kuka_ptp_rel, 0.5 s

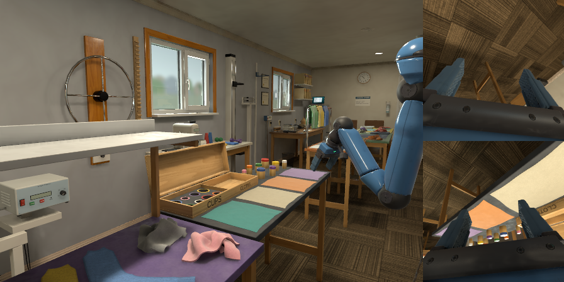R joints 49 2 142 -3 -114 4, 319 -509 174, 29 -41 -87, 82 57 0, 80. L joints 62 -6 134 0 -103 -62, 251 539 94, 20 37 -91, -4 93 37, 94. Torso joints 631. Base. Camera 511 828 441, 23 -97 -12, -97 -23 -1

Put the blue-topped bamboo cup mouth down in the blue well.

R: PTP_REL {A1 -0.05, A2 0.13, A3 -0.37, A4 -0.04, A5 0.14, A6 0.03}
L: PTP_REL {A1 -0.35, A2 -0.04, A3 0.10, A4 -0.24, A5 -0.03, A6 0.22}
SET_base({forward 26.2, left -39.0, turn_left 0.00})
